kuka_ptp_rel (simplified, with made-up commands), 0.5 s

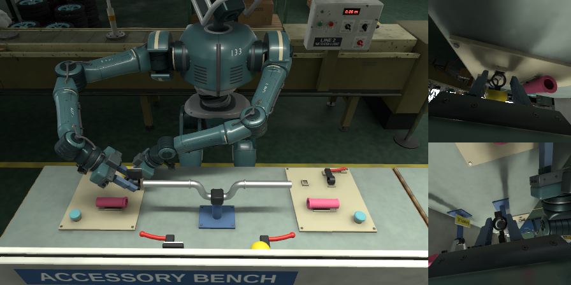R joints 94 60 -105 81 -41 68 -83, 508 -255 972, 1 70 -71, -100 1 0, 30. L joints 69 -18 -101 63 -99 33 -10, 365 -319 840, 0 -71 -71, 100 -1 1, 49. Torso joints 391. Base. Camera 1116 -10 1654, -76 0 -65, 0 100 0

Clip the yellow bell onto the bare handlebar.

R: GRIP(0.0)
L: PTP_REL {A1 -0.05, A2 -0.02, A3 0.02, A4 -0.08, A5 0.06, A6 0.01, A7 -0.12}
L: GRIP(7.2)
